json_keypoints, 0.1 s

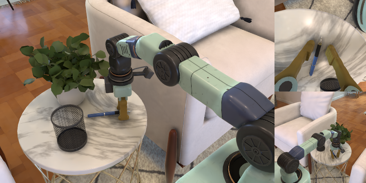R 476 -2 490, 0 0 -100, -87 50 0, 29. Camera -52 358 1104, 60 -47 -65, -62 -78 -1
{"arm": {"points": [475.5, -1.7, 610.2, 497.3, -13.9, 490.3, 454.7, 10.6, 490.2]}}

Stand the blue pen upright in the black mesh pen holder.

{"arm": {"points": [476.0, -0.8, 602.5, 493.3, -10.5, 482.5, 459.3, 9.0, 482.4]}}
